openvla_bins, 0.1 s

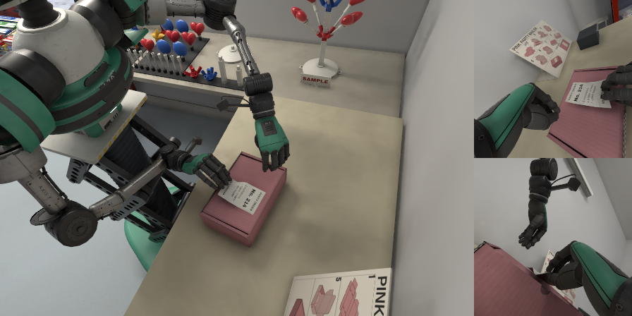R -31 62 804, 77 63 -10, 26 -46 -85, 0, tips 14 39 124, 21 50 123, 4 52 124, -13 50 122, -28 52 110. L 83 21 785, 9 72 69, -25 -65 72, 0, tips 14 -44 123, 22 -53 126, 4 -51 125, -13 -50 121, -28 -53 109. Base. Camera 773, -11 -60 -79

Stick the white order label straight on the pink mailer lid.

128 128 128 128 128 128 0 128 128 128 128 128 128 128 128 128 128 128 128 128 128 128 122 139 125 128 128 128 0 128 128 128 128 128 128 128 128 128 128 128 128 128 128 128 128 128 128
